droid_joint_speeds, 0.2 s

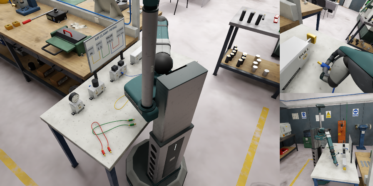R joints 35 76 71 2 43, 632 -358 37, 27 31 -91, 35 -91 -21, 1, tips 18 34 106, 19 56 107, 6 45 63. Torso joints 840. Base. Camera -563 536 1105, 58 -37 -72, -54 -84 0

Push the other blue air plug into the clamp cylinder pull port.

[0.00, 0.01, -0.03, 0.02, -0.02, 1.00, -0.006, -0.036, 0.026, -0.010, 0.030, 0.028, 0.000, 0.000, 0.000, 0.000, 0.000, 0.000, 0.00]
